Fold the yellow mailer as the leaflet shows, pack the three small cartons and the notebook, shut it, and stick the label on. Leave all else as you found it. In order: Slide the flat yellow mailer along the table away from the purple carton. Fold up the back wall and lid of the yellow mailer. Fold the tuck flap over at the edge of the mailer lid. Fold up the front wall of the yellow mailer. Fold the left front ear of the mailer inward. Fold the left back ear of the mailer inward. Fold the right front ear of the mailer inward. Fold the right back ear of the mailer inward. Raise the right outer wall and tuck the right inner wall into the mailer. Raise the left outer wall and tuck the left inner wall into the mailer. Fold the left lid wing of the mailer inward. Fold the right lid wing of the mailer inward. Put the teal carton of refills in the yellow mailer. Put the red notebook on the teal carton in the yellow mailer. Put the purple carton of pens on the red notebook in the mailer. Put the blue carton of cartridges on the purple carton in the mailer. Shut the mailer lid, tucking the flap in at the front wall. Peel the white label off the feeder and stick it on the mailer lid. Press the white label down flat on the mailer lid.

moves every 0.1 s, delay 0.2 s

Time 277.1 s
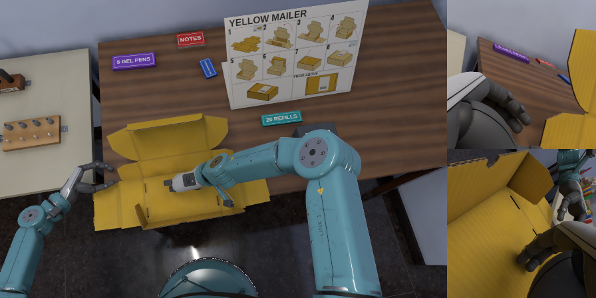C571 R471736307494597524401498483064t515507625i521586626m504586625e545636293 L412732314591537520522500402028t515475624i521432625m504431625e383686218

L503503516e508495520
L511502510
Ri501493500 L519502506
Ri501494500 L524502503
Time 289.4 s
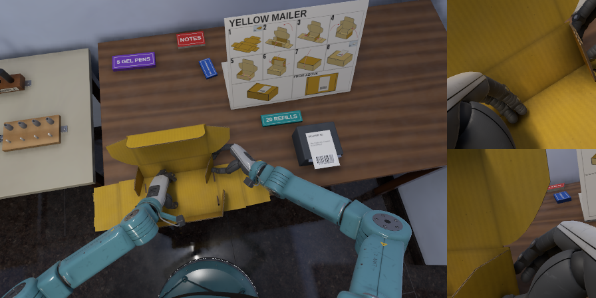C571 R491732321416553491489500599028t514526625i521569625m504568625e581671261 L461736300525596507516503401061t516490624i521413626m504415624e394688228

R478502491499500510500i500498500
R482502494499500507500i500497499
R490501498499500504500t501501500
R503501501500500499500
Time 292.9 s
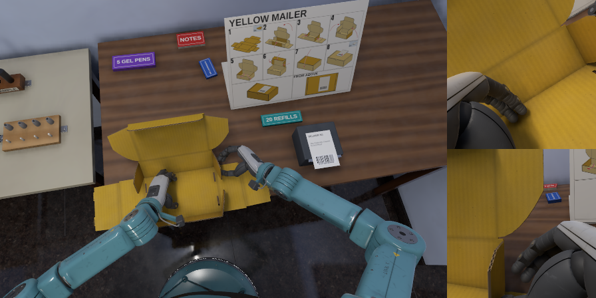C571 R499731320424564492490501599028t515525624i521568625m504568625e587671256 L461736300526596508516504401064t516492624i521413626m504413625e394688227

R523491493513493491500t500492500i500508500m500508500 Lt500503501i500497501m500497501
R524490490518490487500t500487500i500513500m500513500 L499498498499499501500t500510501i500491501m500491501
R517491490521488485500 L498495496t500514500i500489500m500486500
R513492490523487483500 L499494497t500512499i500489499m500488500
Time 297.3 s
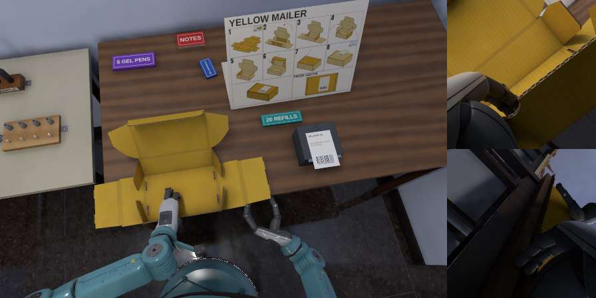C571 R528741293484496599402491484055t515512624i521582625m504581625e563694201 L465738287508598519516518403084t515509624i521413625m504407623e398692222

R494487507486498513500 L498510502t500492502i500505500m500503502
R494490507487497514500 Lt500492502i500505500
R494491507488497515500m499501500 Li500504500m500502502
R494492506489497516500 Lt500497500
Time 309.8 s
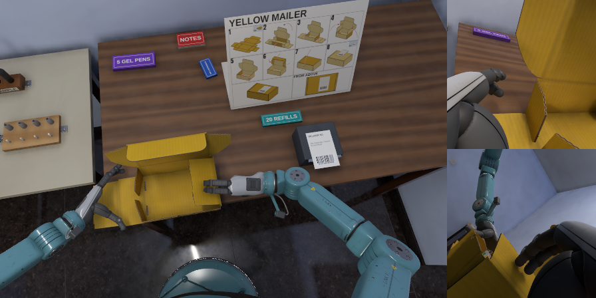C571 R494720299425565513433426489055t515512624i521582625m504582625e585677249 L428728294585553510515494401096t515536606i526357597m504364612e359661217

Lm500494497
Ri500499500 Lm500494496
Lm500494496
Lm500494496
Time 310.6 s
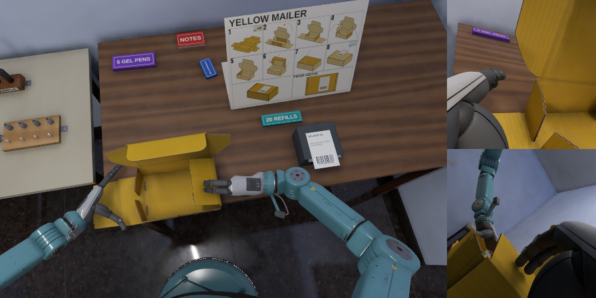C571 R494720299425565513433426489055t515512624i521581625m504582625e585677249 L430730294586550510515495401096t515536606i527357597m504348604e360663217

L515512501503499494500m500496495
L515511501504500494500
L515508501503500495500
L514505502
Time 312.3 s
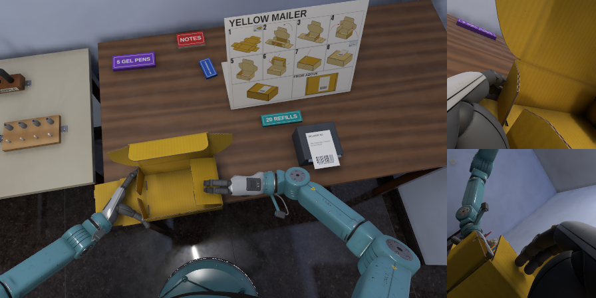C571 R494720299425565513433426489055t515512624i521581625m504582625e585677249 L444736296592537514516498401096t514536607i523366605m504366612e371675221

Li498506503
hold
hold
R496501502499497492500i500494500m500495500 Li498504503
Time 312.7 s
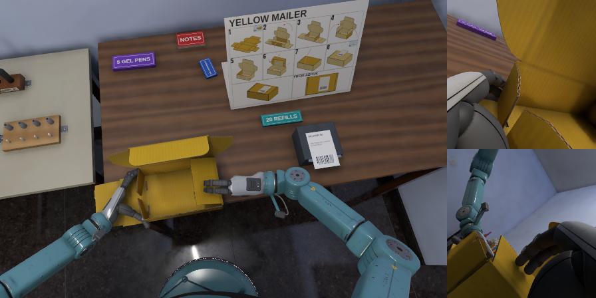C571 R494720299425565513433426489055t515512624i521582625m504582625e585677249 L444736297592537514516499401096t515537605i522370606m505370608e371675221

R493502503497494485500i500489500m500489500
R493504503499495482500i500488500m500489500
R495506501501498483500t500507500i500499500m500502500 L501501500500500500500t501498502
R497506500503500485500t500510500 Li499503503
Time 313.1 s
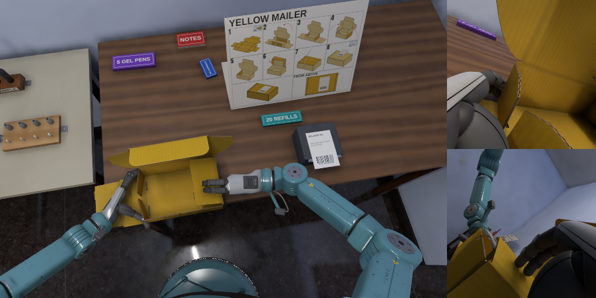C571 R493721300432573508427433488052t515511624i521578625m504577625e585674253 L444736296592537514516499401096t515537605i521371607m505370608e371675220

R498505500503500488500t500513499i500500499m500501499 L501500500
R497504500502500490500t500509499i500496499 Li500503503
R497504500501500490500t500506500
R497504499501500491500i500496500 Lt500498501
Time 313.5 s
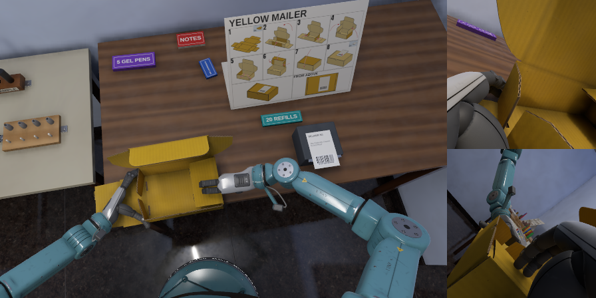C571 R493723300449586509414451485046t515516624i521577625m504577625e587667260 L444736296592537514516499401096t516536606i520370607m505370608e371675220

R497504499502500492500
R498505499502500493500 Li500504502
R498505500501500493500
R498504500501499493500
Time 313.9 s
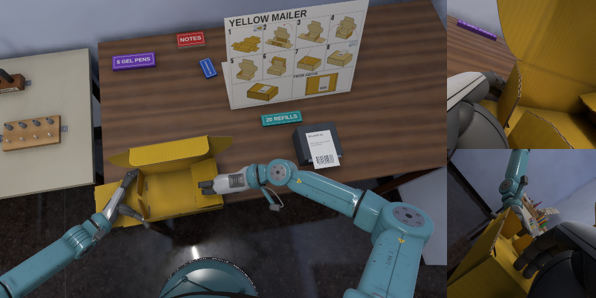C571 R492725300461591511408463485041t515518624i521574625m504574624e587662264 L443736296592537514516499401096t516536606i521370607m505370608e371675220

R499504500501499493500t501505499i500496499m500498500 Lt500498502
Ri500497500
R499503500500500498500t500505499i500497500 Li501503502
R499502499 Lt499499501
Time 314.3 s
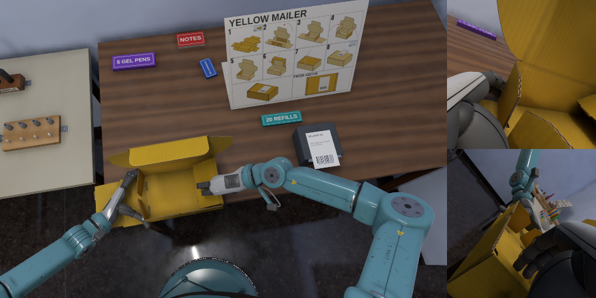C571 R492726300470595513405473484038t515520624i521573625m504574624e586658269 L443736296592537514516499401096t516536606i521370607m505370608e371675220

hold
hold
R500502500t501505500
R501502500500500499500
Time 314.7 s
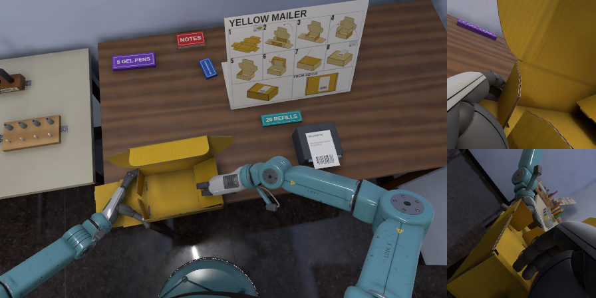C571 R492726300472595513405474484037t515520624i521571625m504572624e586657269 L444736296592537514516499401096t515536606i521370607m505370608e371675220

R500503500500500496500i500497500
R500503500501500493500m500498500
R499503499501500492500t500504499i500495499
R500504499501500492500
R500504499501500493500t501505499
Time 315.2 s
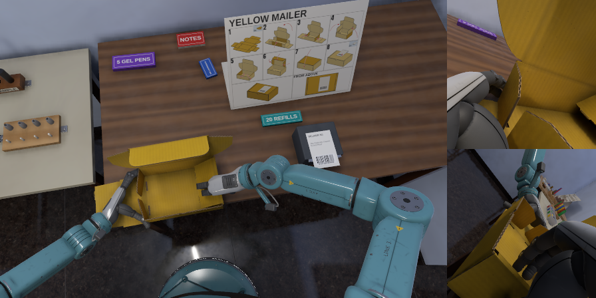C571 R493726300477596514404479484035t515522624i521571625m504572624e585656271 L444736296592537514516498401096t515536606i521370607m505370608e371675220

R500503500501499493500
R500503500501499492500
R501504500501500492500t501503500 Lt500499501
R501504499501500492500m500499500
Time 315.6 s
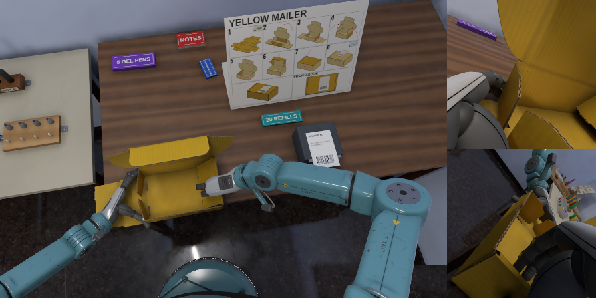C571 R493727300487598516402489483031t515524623i521569624m504570624e583653274 L444736296592537514516499401096t515536606i521370607m505370608e371675220

R501503499501500492500 Li500503502
R501503500501500495500t500503500
R502502500501500497500i500498501
R502502500m500499501
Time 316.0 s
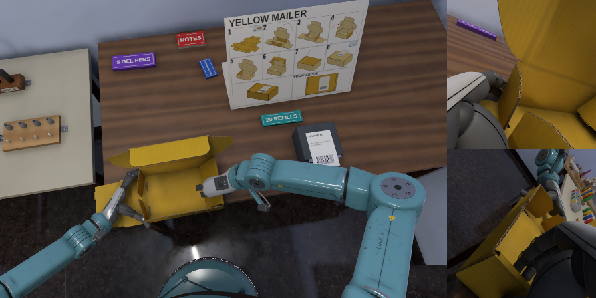C571 R494728300497598517401500483029t516525624i521568624m504570624e580652277 L444736296592537514516499401096t515536606i521371607m505370608e371675220

Rt500503499i500497500 Li500501501
R501503500500500495500t500504499i500496499m500498500 Lt501499500
R500504500501500491500m500498499 Li500500501
R499505500502500489500t501504499i500496499m500498499
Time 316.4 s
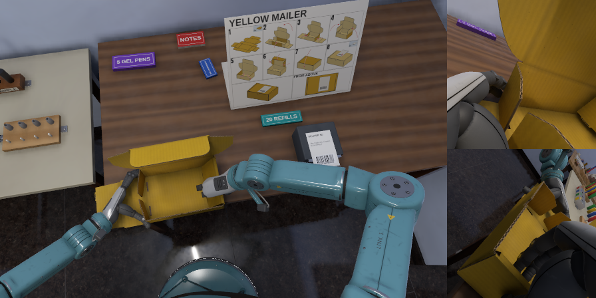C571 R494728300500598518401503483027t515527624i521567625m504569625e580652277 L444736296592537514516499401096t515536607i521372608m505370608e371675220

R499506500502500489500t501505500m500498500
R500505500501500492500t501506499
Rt501508499i500497500m500498500 Li499500500
Rt501509498i500496500m500497500 Lt501500500i500500499
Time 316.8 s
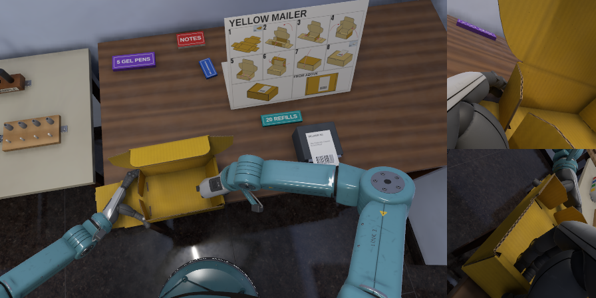C571 R494729301513597520403516484023t515528623i521564624m504566624e575652280 L444736296592537514516499401096t515536606i521371608m505370608e371675220

Rt501510497i499495499m500497499
Rt501512497i499493499m500497499
R500501499t501513497i499492498m500497499 Lt500501500
Rt501514496i500492498m500497499 Li500499500
R501499500499500503500t501516496i500491498m500496499e504497499
R502498500498499510500t502517495i500490497e512497495
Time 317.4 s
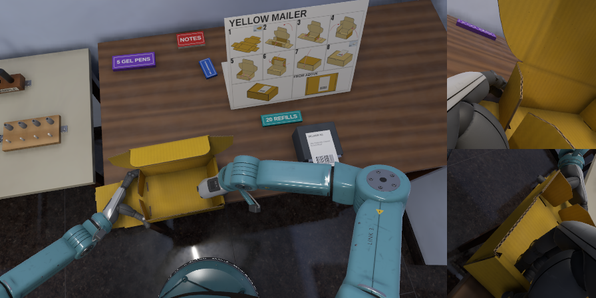C571 R494729300516597521403519484019t515529624i521563624m504564624e574652280 L444736296592537514516499401096t515536606i521371607m505370608e371675220

R502497500497499515500t502518495i500489497m500495499
R503497500497500517500t502518494i500487496m500494498
R503497500497500517500t502519494i499486496m501494498 Lt501499500
R504498500497500516500t502520493i499486495m501493497
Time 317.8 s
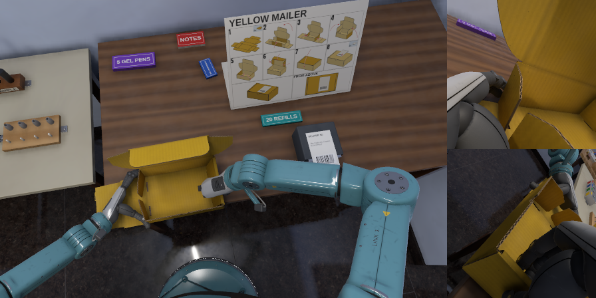C571 R495729300504598518402507483017t515531624i521563625m504563625e579651278 L444736296592537514516499401096t515537606i521370607m505370608e371675220

R505499501496500518500t502521493i499486495
R506499502495500522500
R507499502496500521500t503521492i499485494m500492497 Lt500499501
R506499501498500515500
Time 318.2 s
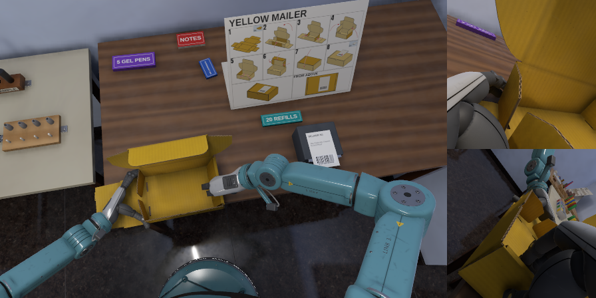C571 R496727300476596513404478484014t515533623i521562625m505562625e587657269 L444736296592537514515499401096t516537605i521370607m505370608e371675221

R503500501501500503500t503522492i499483494m500490496
R498502500502500491500i499482493
R495503499503500482500
R494504498504500477500t503522491
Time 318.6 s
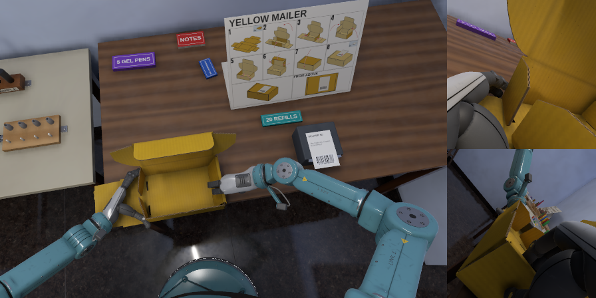C571 R497727301462592511408464484013t515535623i521562625m504563625e589661264 L444736296592537514516499401096t516536606i521370607m505370608e371675220

R496504498505500475500t504524490i499481492m500490495
R497507499504500477500t504528488i499481492
R499510500503500481500t504529487
R501512500502500484500t504532486m501493498
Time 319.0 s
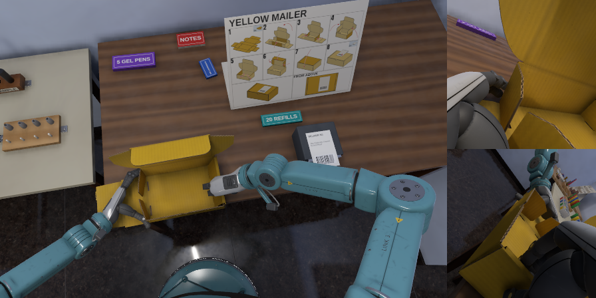C571 R496728301490598516402493483013t515533624i520561624m504561624e583649277 L444736296592537514516499401096t516536606i521370607m505370608e371675220

R502514500502501486500t504534484
R503513501501501490500t504535484i501482493m501492498 Li500501500
R505513501t504537483
Rt504538482i500482493
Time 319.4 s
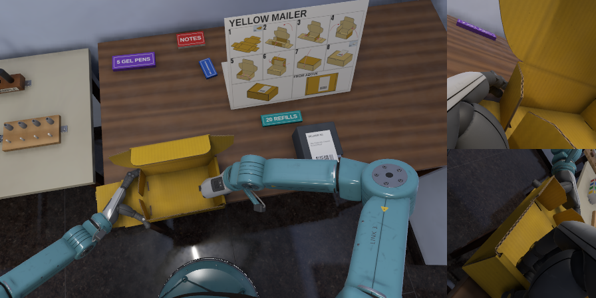C571 R495729300511597521402514483014t515529624i519558623m504559622e575646282 L444736296592537514516499401096t516536606i521370607m505370608e371675220

Rt503539481i498481492m500492497
hold
R505509499498500500500
R503501499497500506500
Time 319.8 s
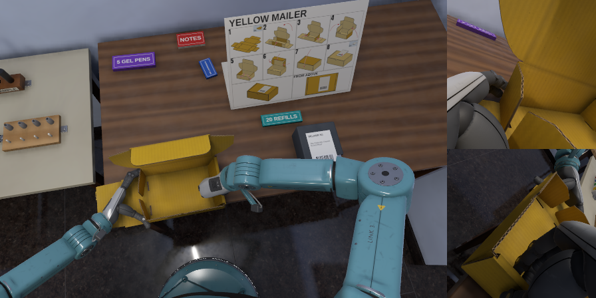C571 R495729301513597521403516484015t517529625i521558623m504559623e574646283 L444736296592537514516499401096t516536606i521370607m505370608e371675220

R502497499497500512500
R501497499497500515500
R502497500497500516500t503531487i500483493m500492496
R503498500497500516500t502525490i500485494m500493497
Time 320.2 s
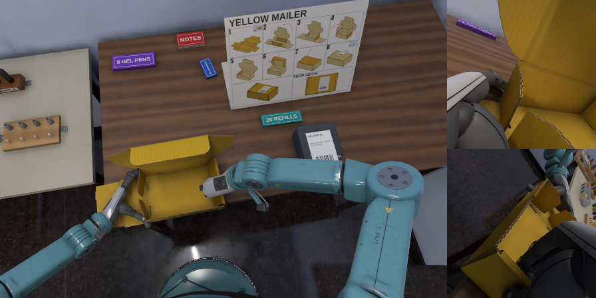C571 R495728300500598518401503483013t516532624i520559624m504560624e578647280 L444736297592537514516499401096t515536606i521370607m505370608e371675220

R504498501496500518500t503524491 Lt500500501
R506498502496500522500t503524490i499483493m500492496e518535466
R507498502497500521500t503523491
R506499501498500514500t504525490i498482492m500490495
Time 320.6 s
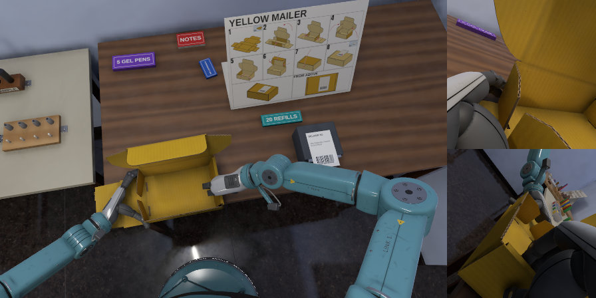C571 R496727301476596513404478484010t515535623i521559624m504560624e585651274 L443736296592537514515499401096t514537606i521370607m505370608e371675220

R501501500500500503500t504525489i498481491m501489495 Lt500499500
R497503499502500491500t504525488i499480490m501488494
R495503499503499483500t505525488 Lt500499500
R495504499504499478500
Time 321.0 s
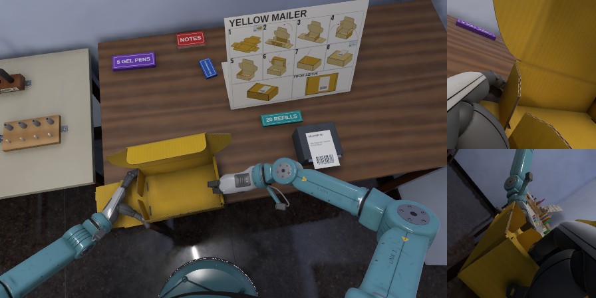C571 R497727301464593511407466485005t515539622i519557624m504559624e589660264 L444736296592537514515499401096t515537606i521370607m505370608e371675221

R495505499504500476500t506524488i504482491m500490495 Lt501499501
R496505499504501478500t506527487i503481491
R497506500504501481500t506528486i503482491 Lt502499501
R498509499503500484500i499483492m501493497
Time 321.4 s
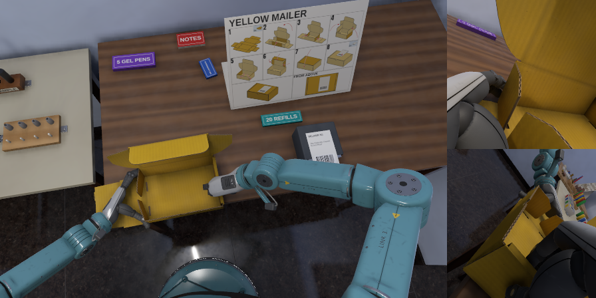C571 R496729301493598516402496483004t515537622i519555622m504556622e582648277 L444736296592537514516499401096t514536606i521370607m505370608e371675220

R499511499502500486500 Li501500501
R501511500501500491500
Rt504532484i500486494m500496499 Li501501501
hold
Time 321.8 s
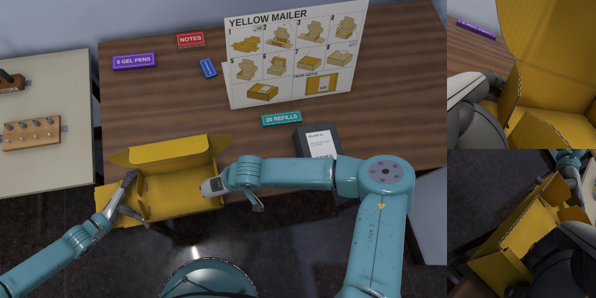C571 R495729301514597521403517483004t516536623i520554622m505554621e574645283 L444736296592537514515499401096t515536606i521369606m505370608e371675221

hold
R502510500 Li500502501
hold
hold
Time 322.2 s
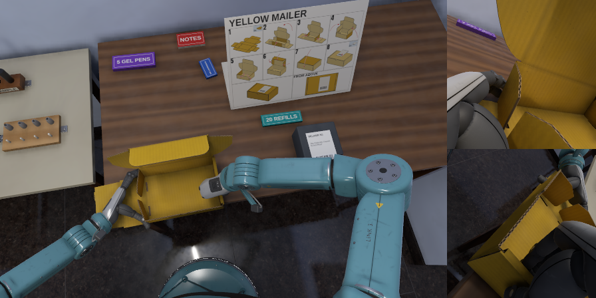C571 R495729301515597521403518483004t515536623i518554622m504554622e573645284 L444736296592537514516499401096t515536606i521370607m505370608e371675221

R500501501500500500500
hold
hold
Ri502485493m500495498
hold
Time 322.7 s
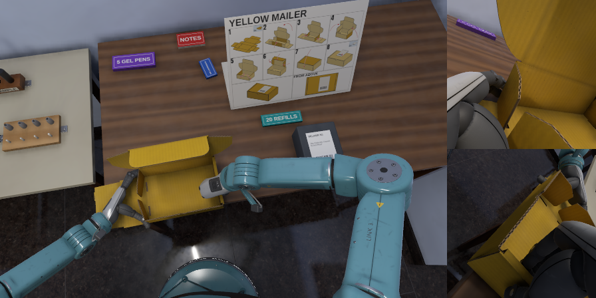C571 R495729301515597521403518483004t515536623i518554622m504555622e573645284 L444736296592537514515499401096t515536606i521370607m505370608e371675220

R500500500 Lt501500501
hold
Li501500500
R500501499 Li500499499
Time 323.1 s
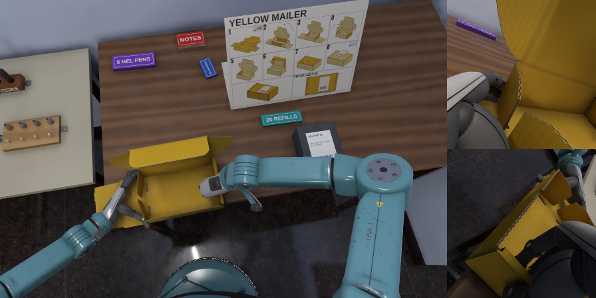C571 R495729301515597521403518484004t518536623i525554622m504555622e573645284 L444736296592537514515499401096t515537606i521371607m505370608e371675220

R500500500500500500500
Ri494485492
hold
Lt501500499
Rt505528487i503486494m501495497
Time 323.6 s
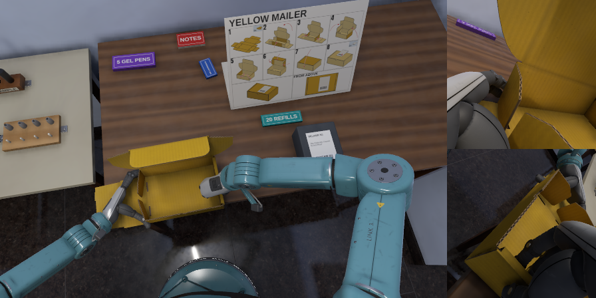C571 R495729301514597521403518484004t517536623i522554623m504555622e574645284 L444736296592537514515499401096t515536607i521370607m505370608e371675220

Rt502513495i502494498m501497499 L498501499
Rt500499500i499500500m499500500 L494501499t501499500
Ri499501500m499501500 L486500497
L479499496t499500500
L473494495
